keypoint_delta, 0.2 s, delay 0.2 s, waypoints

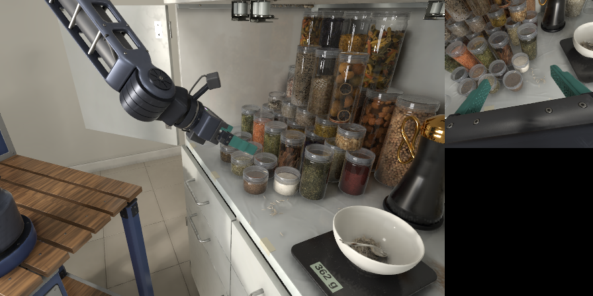R 35 262 554, 76 56 33, 40 0 -92, 109. Camera 453, 0 46 89, 100 0 0

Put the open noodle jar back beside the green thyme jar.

done
